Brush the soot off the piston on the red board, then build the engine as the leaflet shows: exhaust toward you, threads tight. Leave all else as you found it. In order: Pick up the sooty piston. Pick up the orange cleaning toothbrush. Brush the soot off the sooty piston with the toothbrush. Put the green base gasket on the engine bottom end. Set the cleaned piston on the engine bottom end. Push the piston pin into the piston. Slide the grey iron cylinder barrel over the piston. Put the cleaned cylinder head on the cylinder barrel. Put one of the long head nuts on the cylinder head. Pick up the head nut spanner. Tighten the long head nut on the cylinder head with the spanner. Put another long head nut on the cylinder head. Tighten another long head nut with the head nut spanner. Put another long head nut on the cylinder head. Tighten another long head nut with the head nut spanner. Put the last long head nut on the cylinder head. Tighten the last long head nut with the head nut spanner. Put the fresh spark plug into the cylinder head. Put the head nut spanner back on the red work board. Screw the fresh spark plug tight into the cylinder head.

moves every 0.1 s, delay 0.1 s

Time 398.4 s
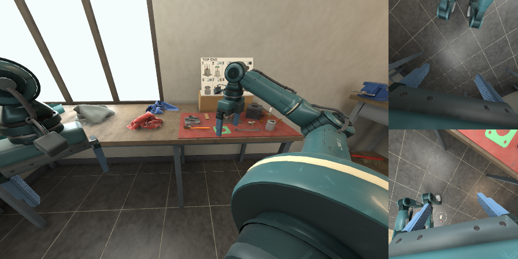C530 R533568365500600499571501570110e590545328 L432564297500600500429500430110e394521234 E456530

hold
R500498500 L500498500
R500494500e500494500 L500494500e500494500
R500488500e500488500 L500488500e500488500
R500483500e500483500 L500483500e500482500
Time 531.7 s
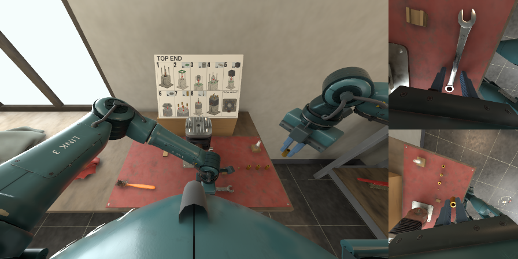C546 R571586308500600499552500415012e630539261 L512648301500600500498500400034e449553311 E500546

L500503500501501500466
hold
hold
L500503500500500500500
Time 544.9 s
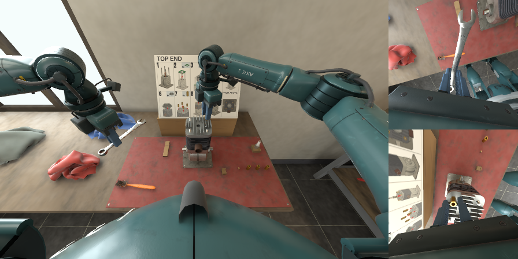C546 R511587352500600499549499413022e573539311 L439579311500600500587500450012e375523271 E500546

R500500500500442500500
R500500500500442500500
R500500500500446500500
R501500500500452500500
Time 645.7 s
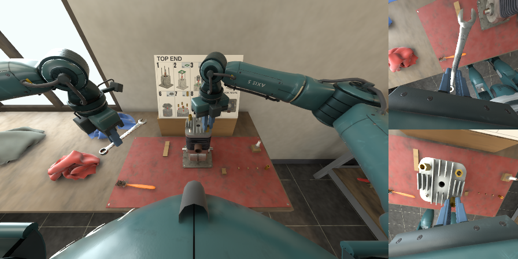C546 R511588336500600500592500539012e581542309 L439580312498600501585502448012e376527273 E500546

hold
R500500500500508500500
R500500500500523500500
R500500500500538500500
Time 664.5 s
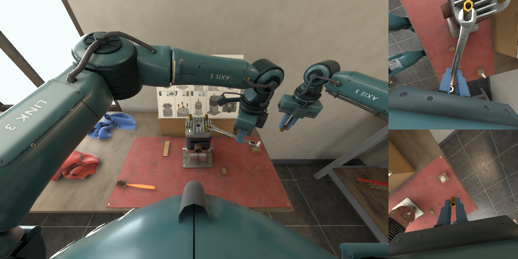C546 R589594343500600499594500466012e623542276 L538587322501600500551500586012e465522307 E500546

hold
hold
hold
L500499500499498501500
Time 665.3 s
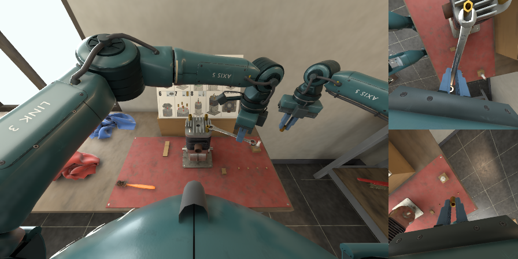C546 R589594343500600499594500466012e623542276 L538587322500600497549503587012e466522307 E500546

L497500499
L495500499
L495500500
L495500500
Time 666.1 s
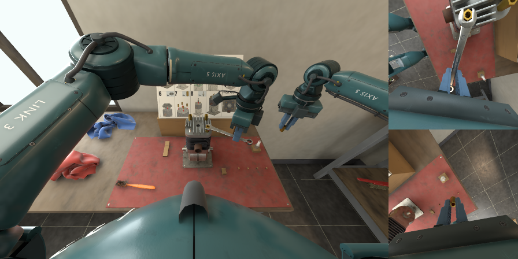C546 R589594343500600499594500466012e623542276 L535587323500600497549503587012e463522308 E500546

L495500500
L495500501
L495500501
hold
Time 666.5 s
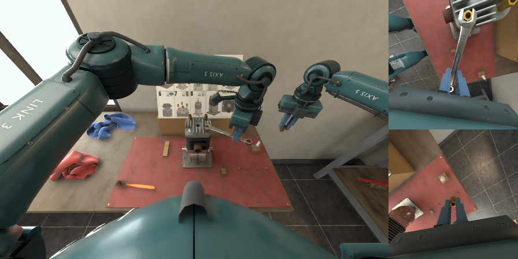C546 R589594343500600499594500466012e622542276 L535587323501600496550503587012e462522308 E500546

hold
L494500496500503502500
L493501490500509502500
L490500487500513501500
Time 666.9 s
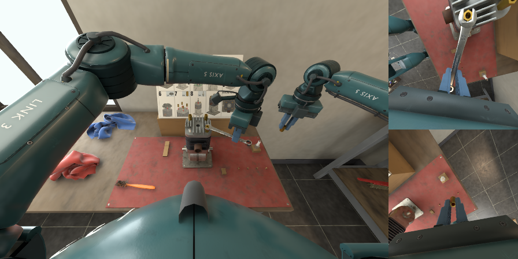C546 R589594343500600499594500466012e623542276 L534587322500600497554503584012e461522308 E500546

L487500484499516501500
L485500484499518501500
L483500484498518502500
L482499485498518502500
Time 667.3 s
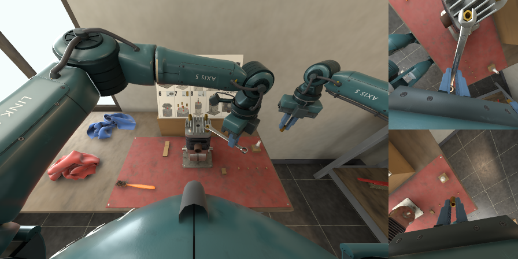C546 R589594343500600499594500466012e622542276 L530587316500600498572501569012e457521309 E500546

L481499486498518502500
L480499487499518502500
L479500488499518502500
L478500489499518502500
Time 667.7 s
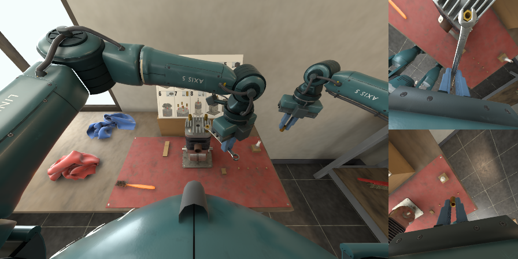C546 R589594343500600499594500466012e622542276 L524587312499600498588502547012e451521309 E500546

L478500490499518502500
L477500492499519502500
L476500493499519502500
L476500495499519503500
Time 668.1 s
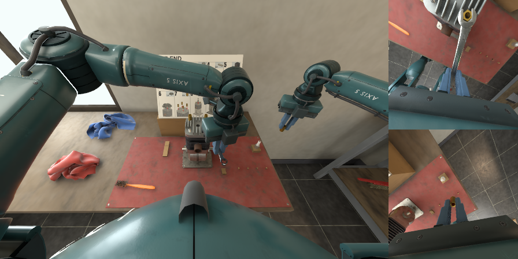C546 R589594343500600499594500466012e622542276 L517587309499600498598501521012e444521310 E500546

L476500496500518503500
L475500498500518503500
L474500500500519503500
L474500501500519502500
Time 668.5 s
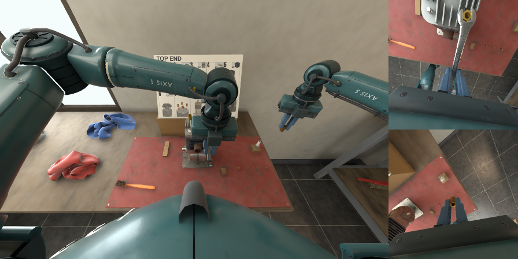C546 R589594343500600499594500466012e622542276 L510587308498600499600502494012e437521310 E500546

L474500503500519502500
L475500505500519503500
L475500507500519503500
L475500508500519503500
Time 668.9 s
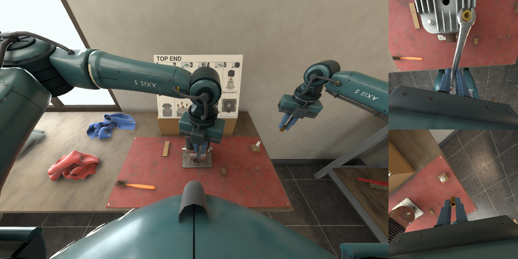C546 R589594343500600499594500466012e622542276 L502587310498600499594501467012e429522310 E500546

L475500510501520503500
L476499512501520503500
L476499514501520503500
L477499516501520502500
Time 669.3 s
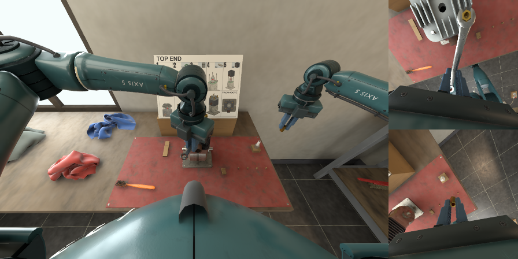C546 R589594343500600499594500466012e622542276 L496587313498600500582501443012e423524309 E500546

L479499517501519502500
L480499519502519502500
L481499520502520503500
L483499520502518502500
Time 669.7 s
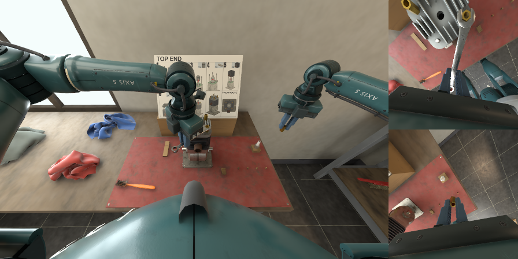C546 R589594343500600499594500466012e622542276 L490587318498600500564501423012e417525308 E500546

L485499519502515502500
L489499515502510502500
hold
hold
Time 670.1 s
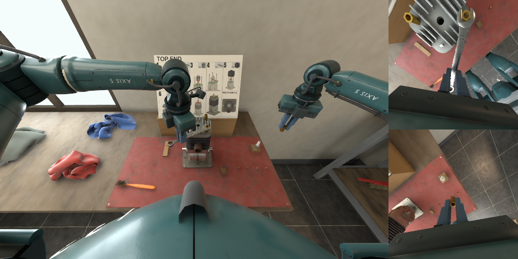C546 R589594343500600499594500466012e622542276 L487587322498600500551501414012e415526307 E500546

L492499511503504502500
L491499512503506502500
L491499513503506502500
L492499513503506502500
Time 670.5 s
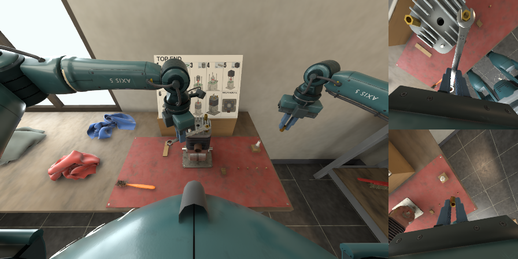C546 R589594343500600499594500466012e622542276 L487587322498600500547501412012e415527307 E500546

L492499514503507502500
L492499514503507502500
L492499514503507502500
L492499514503507502500
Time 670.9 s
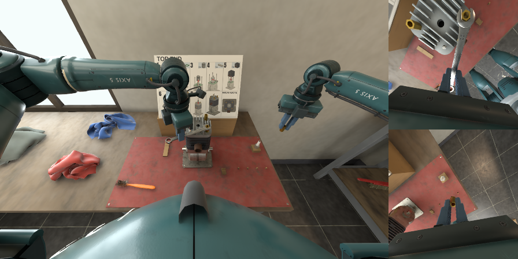C546 R589594343500600499594500466012e622542276 L486587324498600500541501409012e414527307 E500546

L493499515503507501500
L493499515503507501500
L493499515503507501500e500495499
L494499515503507501500
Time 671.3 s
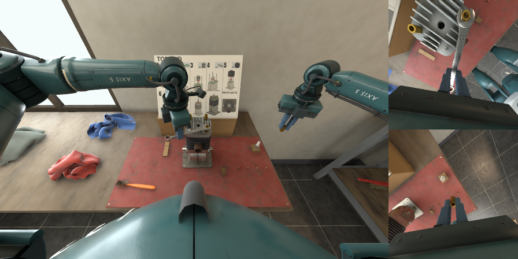C546 R589594343500600499594500466012e623542277 L485587326498600500535501406012e414527307 E500546

L494499515503506501500
L494499515503507501500
L494499516503507501500
L495499516503507501500
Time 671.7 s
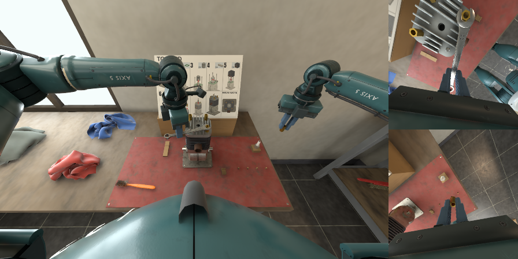C546 R589594343500600499594500466012e623542277 L485587328498600500528501404012e414527307 E500546

L495499516503507501500
L495499516503507501500
L496499516503507501500
L496499516504507501500
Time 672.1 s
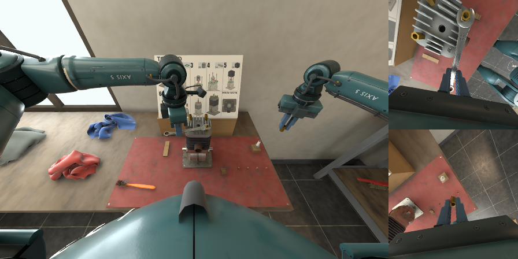C546 R589594343500600499594500466012e623542277 L484587330498600500522500402012e414527307 E500546

L496499517504507501500
L496499517504507501500
L497499517503507500500
L497499517503507500500
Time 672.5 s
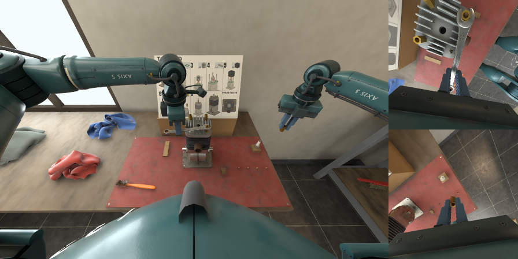C546 R589594343500600500594500466012e623542277 L484587331498600500515501401012e414527307 E500546

L498499517504507500500
L498499517504507501500
L498499517504507501500
L499499517504507500500
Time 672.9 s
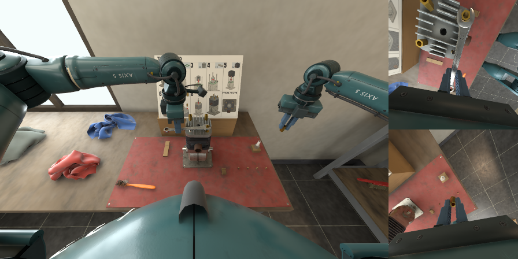C546 R589594343500600500594500466012e623542277 L484587333498600500508500400012e415528307 E500546

L499499518504507500500
L499499518504507500500
L500499518504507500500
L500499518504507500500
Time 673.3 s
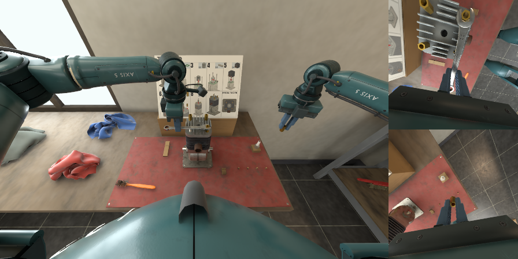C546 R589594343500600500594500466012e623542277 L484587335498600500501500400012e415528308 E500546

L500499518504507500500
L501499519504508500500
L500502503500500500500
hold
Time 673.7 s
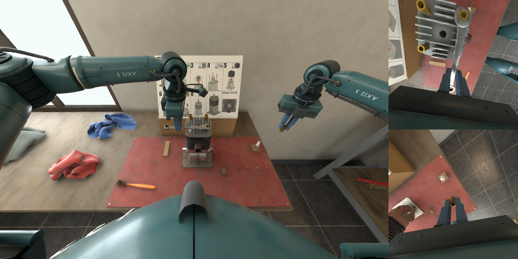C546 R589593343500600500594500466012e623542277 L484587336498600498496498400013e416528308 E500546

hold
hold
hold
L501501505
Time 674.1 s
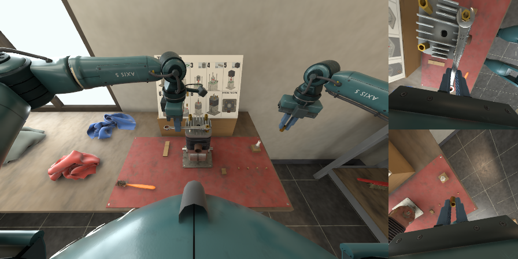C546 R589594343500600499594500466012e623542276 L483588335498600498500498400012e416528307 E500546

L501501508501504500500
L501501511501505500500
L501501513
L501501515502505500500
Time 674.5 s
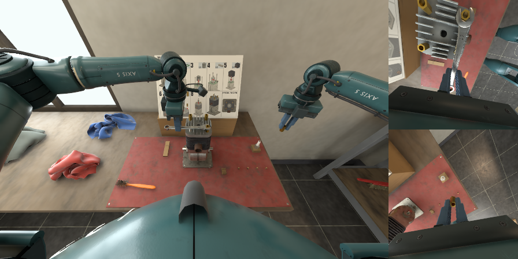C546 R589594343500600500594500466012e623542277 L484588336498600497499497400012e416529308 E500546

hold
hold
hold
L501500512505502500500
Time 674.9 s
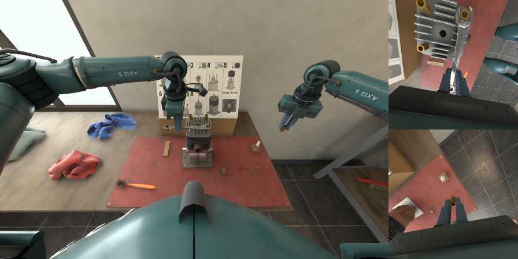C546 R589593343500600500594500466012e623542277 L484588336498600495498495400012e417529309 E500546

L501500509506500500500
L501500505507498499500
L501500502507496499500
L501500499505496499500
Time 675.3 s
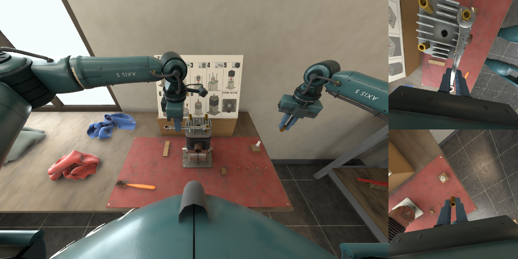C546 R589594343500600499594500466012e623542276 L483588335497600500501500400012e416528307 E500546

L501500497504496499500
hold
L501499499
hold
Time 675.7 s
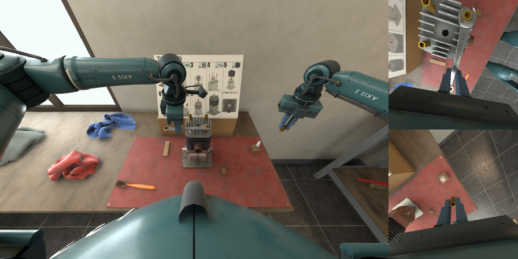C546 R589594343500600499594500466012e623542276 L484588334497600504506504400012e415527307 E500546

hold
R491498499500498500500 L493499497
R480495498500495500500 L485499494
R466491498500492500500 L478496493
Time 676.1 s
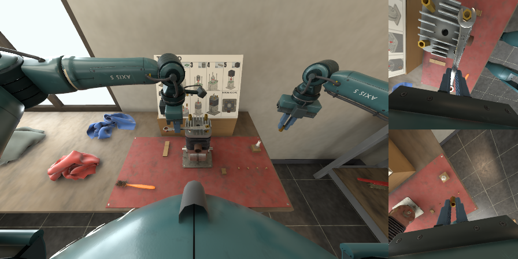C546 R586594342500600499595500468012e622542276 L482587333497600504506504400012e413527306 E500546

R454489497500490500500 L480491493
R444487497500487500500 L483483494499499500500
R437485496500485500500 L485477494499497500500
R433484495500484500500 L484482493500493500500
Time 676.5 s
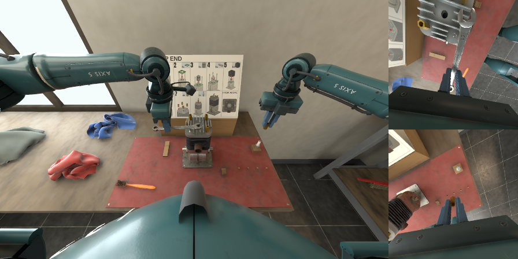C546 R566589341501600499599499484012e617541284 L474582330498600504506504400012e406526302 E500546

R433484495500484500500 L483491492500489500500
R432484496500484501500e461490533 L478498489499483499500
R433484496500484501500 L473500486499478499500
R432484495500484501500 L465501482499472499500
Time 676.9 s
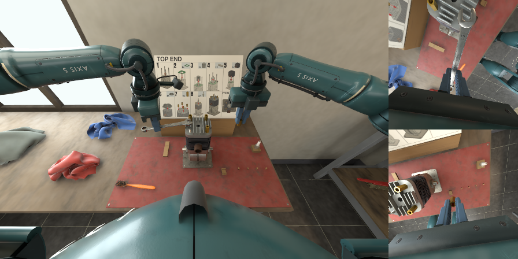C546 R538583339501600499600499507012e603539298 L466580326498600503526503404012e399525297 E500546

R433484495500484500500 L460501479499468499500
R435484495500485500500 L460500479499468498500
R439485495500486500500 L462500480499469499500
R449488496500488501500 L468500483499473499500
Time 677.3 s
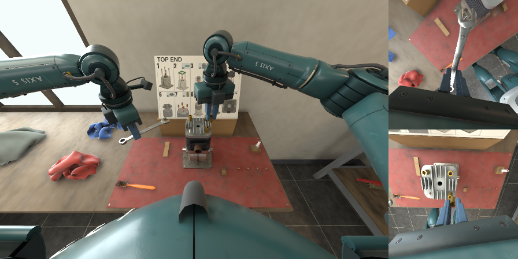C546 R510576337501600499596499530012e581535309 L450580318499600502565502424012e385526286 E500546

R461492498500490501500 L474501486499479499500
R474501499500493501500 L482500490499485500500
R485509499 L488500494499490500500
R493516500500499500500 L494500497500495500500
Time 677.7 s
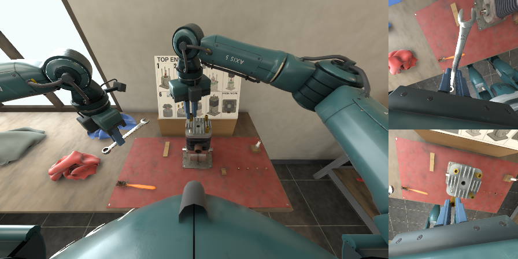C546 R495574336501600499591500542012e566533312 L440580312499600500584501446012e376528275 E500546

R498517501
R500511500
hold
R501500500
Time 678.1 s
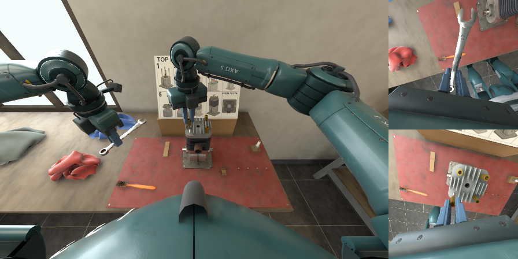C546 R494580336501600499591500542012e564536312 L439580312500600500586501449012e375529273 E500546

hold
hold
hold
R500500500
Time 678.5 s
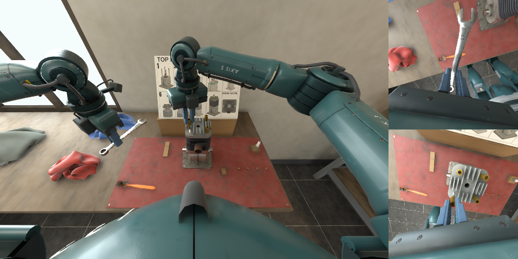C546 R494580336501600499591500542012e564536312 L439580312500600500586501449012e375529273 E500546

hold
hold
R500501500
R501503500
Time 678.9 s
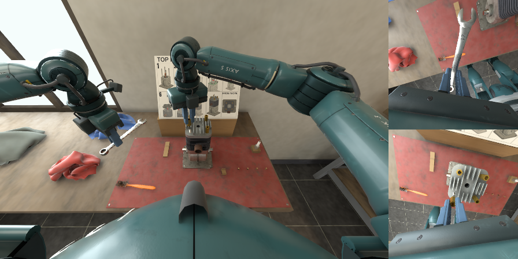C546 R494580336501600499591500542012e564536312 L439580312500600500586501448012e375529273 E500546

R501505500
R502506500
R501506499
R501505499
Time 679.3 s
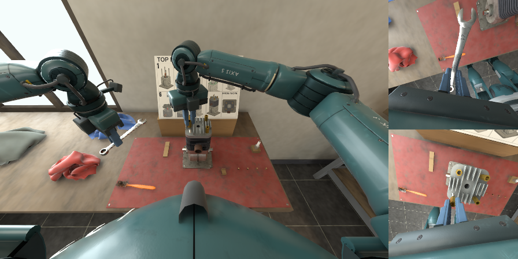C546 R495582336501600499591500542012e565537312 L439580312500600500586501448012e375529273 E500546

R501505500
R501505500
R500506500
R499506500
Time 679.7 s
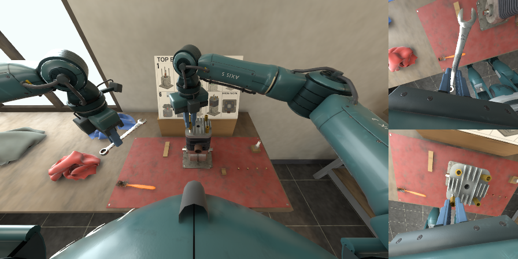C546 R495584335501600499591500542012e566538312 L439580312500600500586501448012e375529273 E500546

R500506500
R500505500
R500505500
R500505500
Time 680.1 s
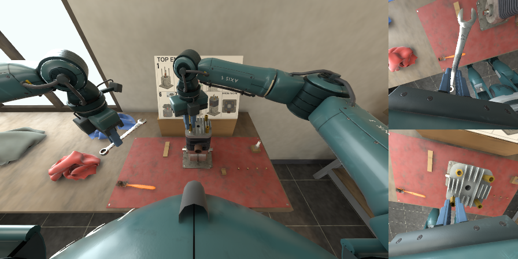C546 R495586336501600499591500542012e566539312 L439580312500600500586501448012e375529273 E500546

R500505500
R500506500
R500504500
R500500500
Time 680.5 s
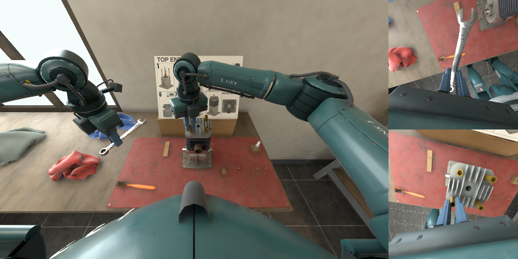C546 R495588336501600499591500542012e566540313 L439580312500600500586501448012e375529273 E500546

hold
hold
hold
hold
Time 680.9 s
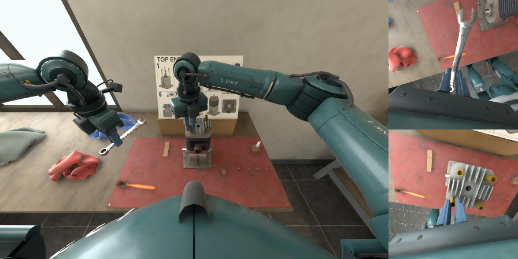C546 R495588335501600499591500542012e566540312 L439580312500600500586501448012e375529273 E500546

hold
R500500500501516500500
R500500500500533500500
R500500500500546500500
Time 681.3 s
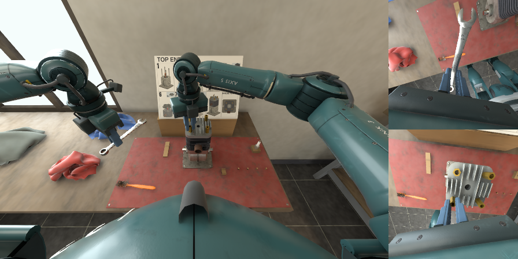C546 R495588335501600499596499527012e566540312 L439580312500600500586501448012e375529273 E500546

R500500500500553500500
R500500500500557501500
R499500500500558500500
R499500500500557500500
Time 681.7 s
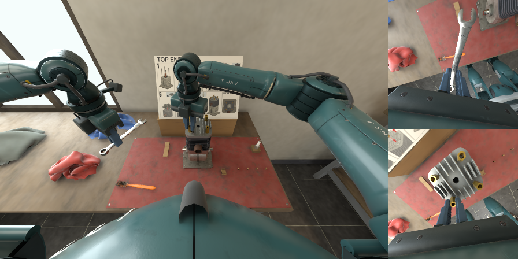C546 R495588335500600499588499453012e566540312 L439580312500600500586501448012e375529273 E500546

R499500500500557501500
R499500500500557501500
R499500500500557501500
R499500500500558501500
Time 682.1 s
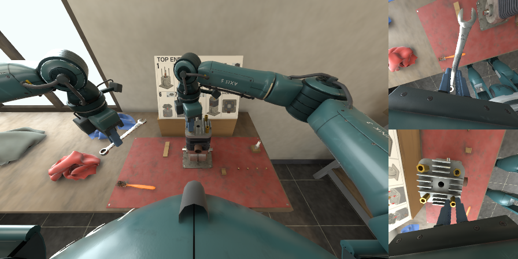C546 R495588335500600499525499403012e566541312 L439580312500600500586501448012e375529273 E500546

R499500500500558501500
R499500500500558501500
R499500500500557501500
R499500500500557501500
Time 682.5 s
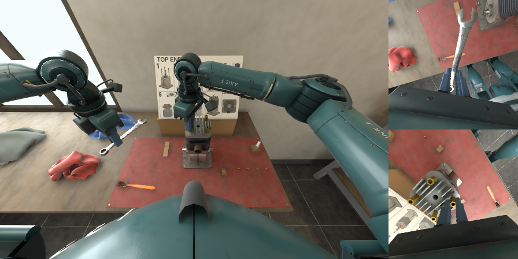C546 R495588336500600500444500417012e566541312 L439580312500600500586501448012e375529273 E500546

R499500500500557501500
R499500500500557501500
R499500500500557501500
R499500500500558501500
